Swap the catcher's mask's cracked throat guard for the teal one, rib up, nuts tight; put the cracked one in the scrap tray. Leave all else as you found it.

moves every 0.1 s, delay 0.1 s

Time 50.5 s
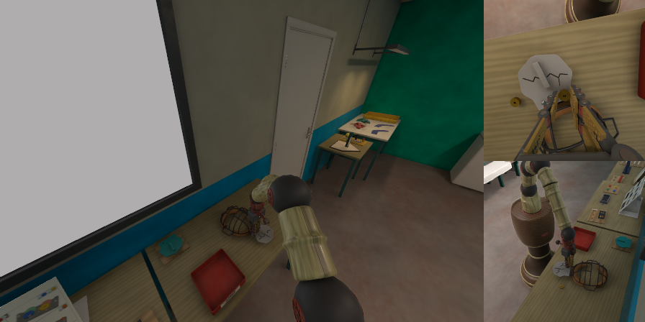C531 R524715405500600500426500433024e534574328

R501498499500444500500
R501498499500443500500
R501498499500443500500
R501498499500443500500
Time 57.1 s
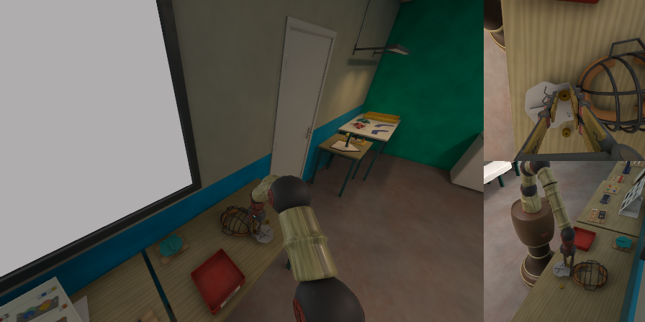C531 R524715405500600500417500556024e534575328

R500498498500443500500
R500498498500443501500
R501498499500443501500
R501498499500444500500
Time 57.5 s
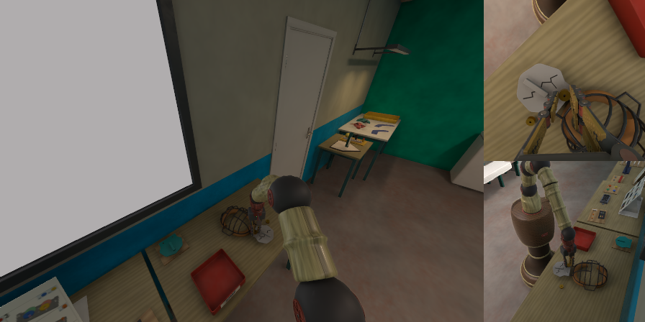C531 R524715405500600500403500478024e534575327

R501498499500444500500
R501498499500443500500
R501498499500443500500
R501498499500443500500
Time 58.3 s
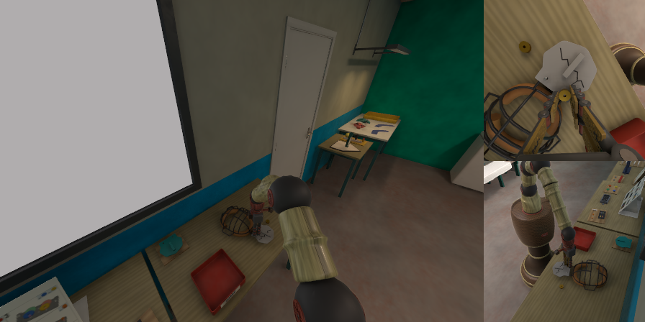C531 R524715405501600500528500404024e534574327

R501498499500443500500
R501498499500443500500
R501498499500447500513
R501498499500463500500
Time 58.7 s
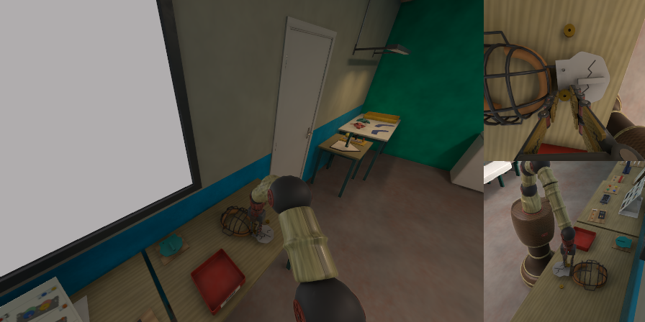C531 R524715405500600501589500455024e534574327

R500498499500482500500
R500498499500494500500
hold
hold
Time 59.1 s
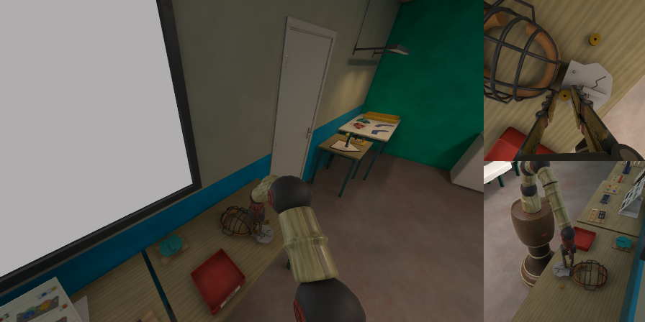C531 R524715405500600501599500488035e534574327

hold
hold
R501497499500523500500
R501496499500546500500
R501496499500556500500
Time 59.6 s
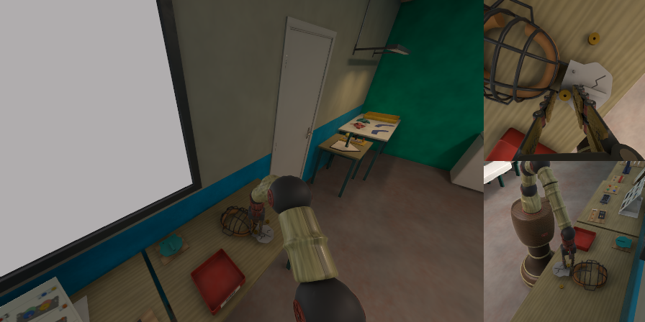C531 R524715405500600500597500477037e534574327

R501497499500557500500
R501497499500557500500
R500496500500557500500
R500497500500557500500
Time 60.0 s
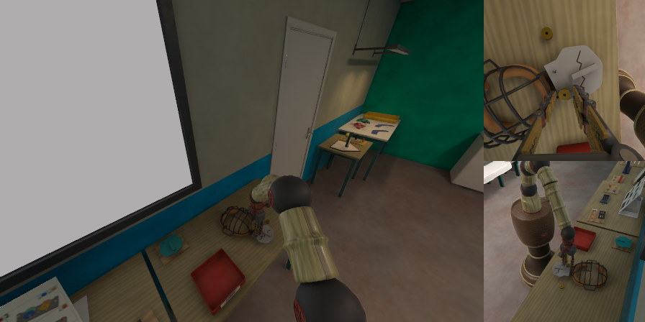C531 R524714405500600500550500414037e534574327

R500498499500557500500
R501499498500557500500
R501498499500557500500
R501498499500557500500
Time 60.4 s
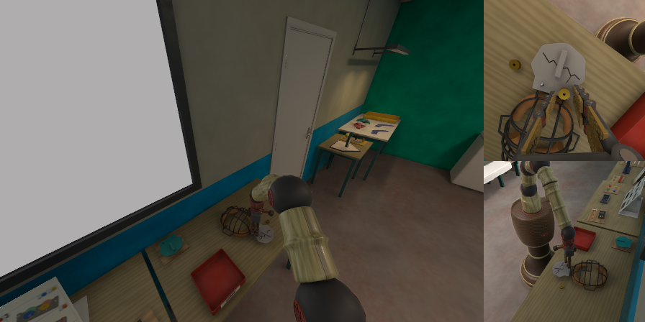C531 R524714405500600500471500404037e534574327

R501498499500557500500
R501498499500557500500
R500498499500557500500
R500499499500557500500
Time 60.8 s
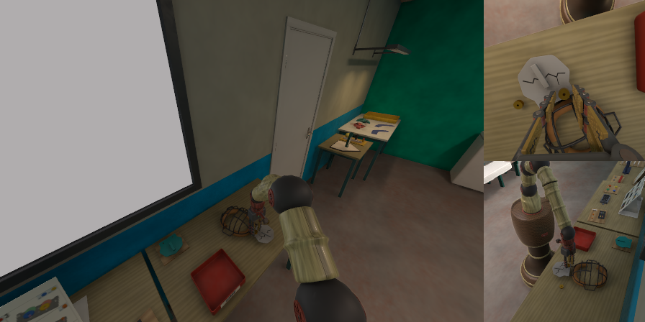C531 R524713405500600500410500456037e535574327

R501499499500557500500
R501499499500557500500
R501498499500557500500
R500498499500557500500
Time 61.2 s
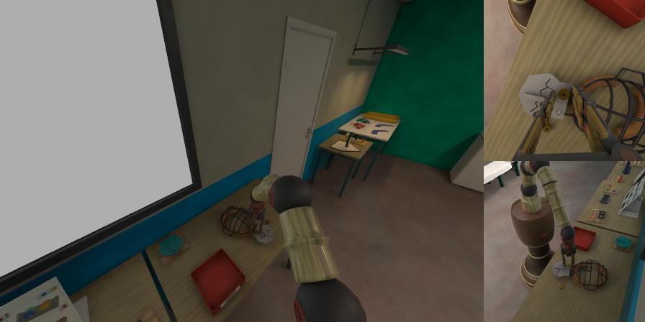C531 R524714405500600500407500536037e535574327

R500498499500557500500
R501498499500557500500
R501499499500557500500
R501499499500558500500
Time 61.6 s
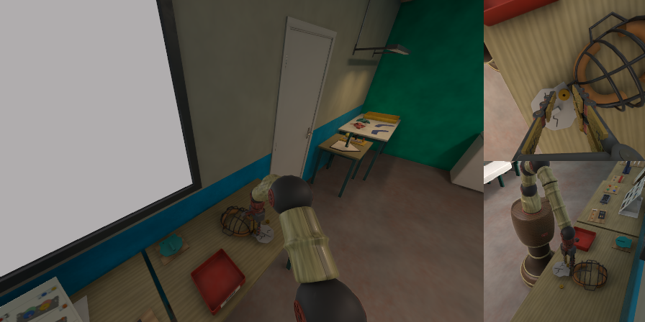C531 R524713405500600500463500593037e535574327

R500500499500558500500
R500500499500557500500
R500501499500557500485
R501501499500557500500
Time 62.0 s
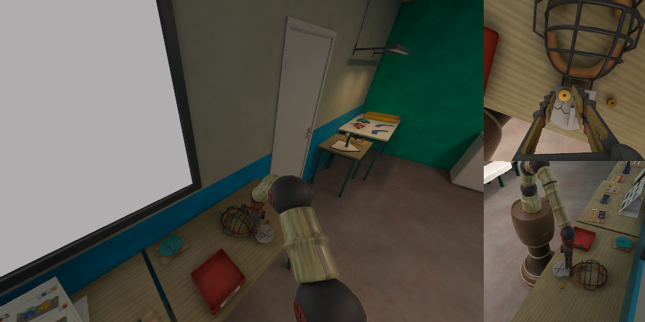C531 R524714405500600500543500590037e535574327

R501501499500553500500
R501499499500534500500
hold
R501498499500502500500
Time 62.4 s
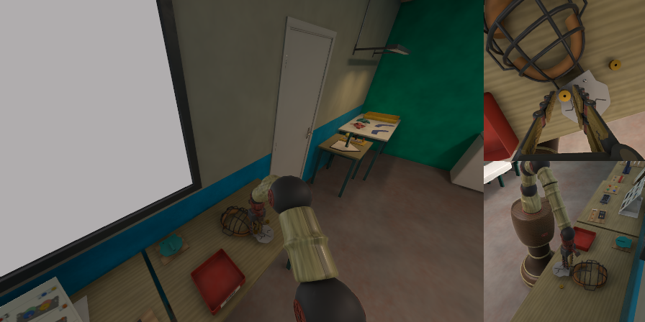C531 R524715405500600500591500541037e535574327

hold
hold
hold
hold
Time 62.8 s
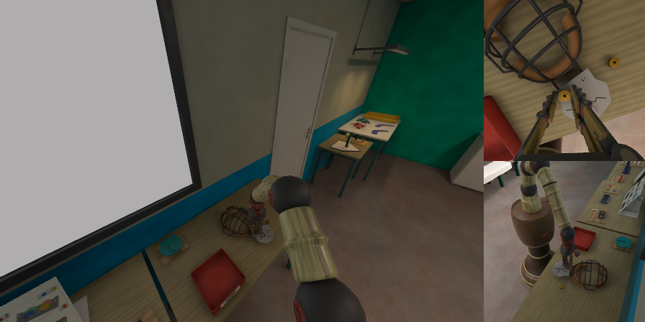C531 R524715405500600500592500540025e535574327

hold
R500498499500500500497
hold
Re497498507
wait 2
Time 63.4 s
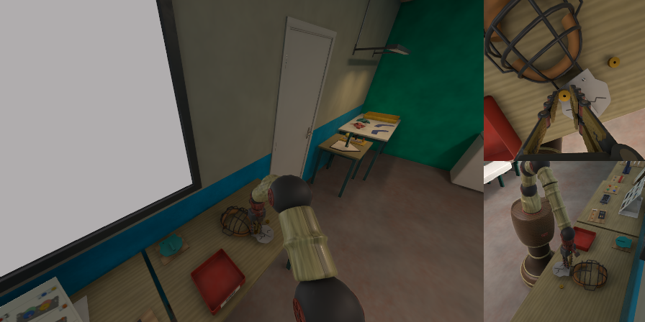C531 R524715405500600500592500540024e534574328

R500498499501477500500
R500498499501455500500
R500498499500444500500
R501498499500443500500
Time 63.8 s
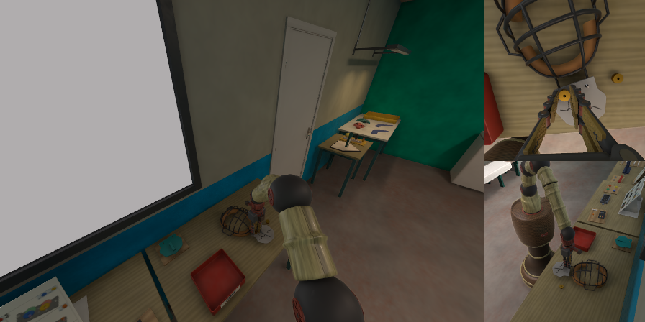C531 R524715405500600500569500573024e534574328

R501498499500443500500
R501498499500444500500
R500498500500444501500
R500498500500443501500
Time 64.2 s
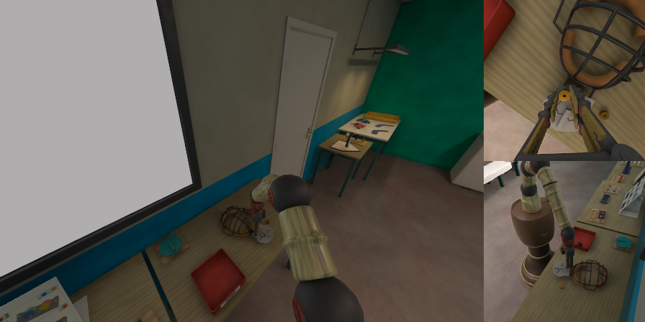C531 R524715405500600500494500600024e534574328

R501498500500443500500
R501498499500443500500
R500498499500443501500
R500498499500443501500
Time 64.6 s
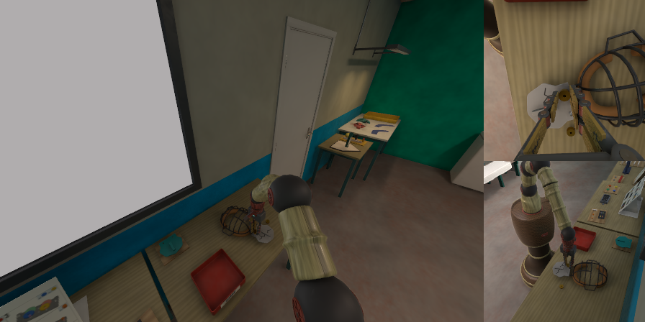C531 R524715405500600500423500564024e534574328

R500498499500444500500
R501498499500444500500
R501498499500443501500
R501498499500443501500
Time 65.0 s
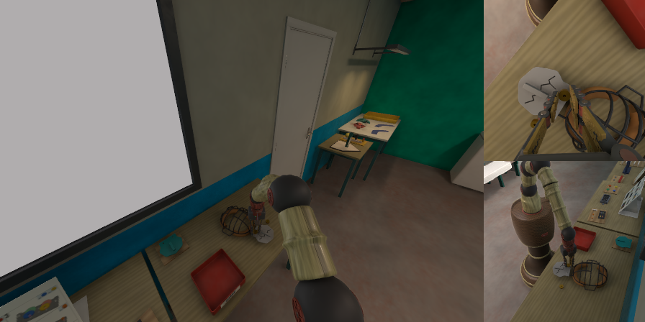C531 R524715405500600499401500488024e534574328

R500498499500443500500
R500498499500443500500
R500498499500444501500
R501498499500444501500
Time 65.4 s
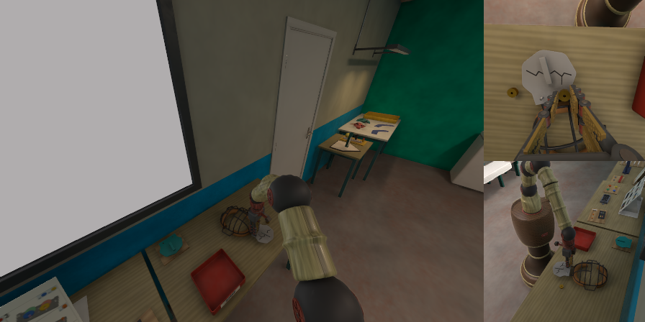C531 R524715405501600500441500419024e534574328

R501498499500443500500
R501498499500443500500
R501498499500443500500
R501498499500443500500
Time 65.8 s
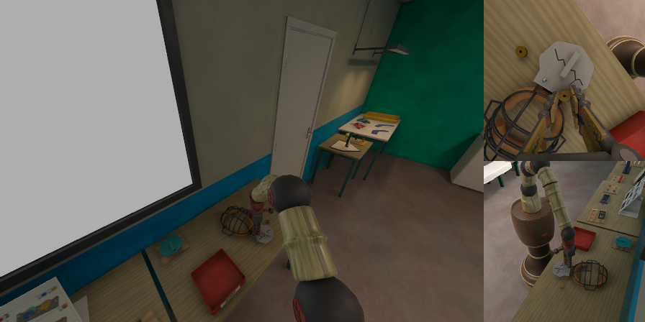C531 R524715405500600500518500402024e534574327

R500498499500443500500
R501498498500444500500
R501498498500444500500
R501498499500447500513
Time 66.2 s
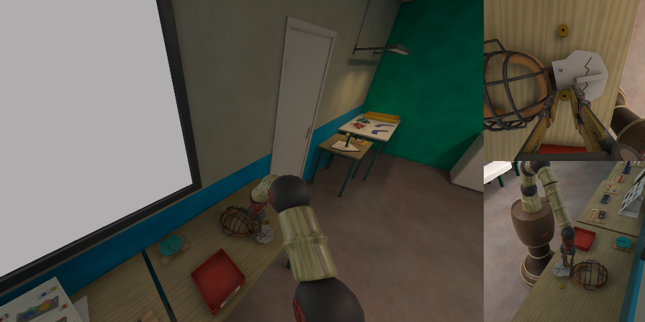C531 R524715405501600500584500446024e534574327

R501498499500463500500
R501498499500481500500
hold
hold
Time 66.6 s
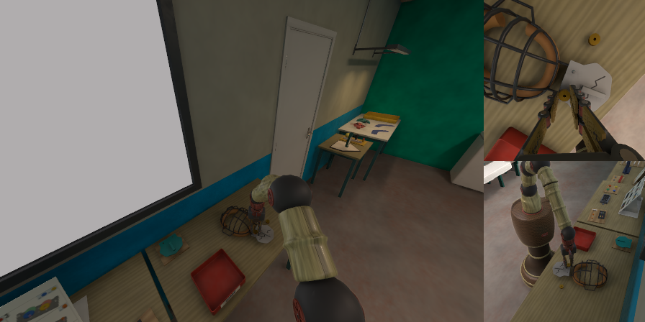C531 R524715405500600501599500488025e534574327

hold
hold
hold
R500498499500523500500
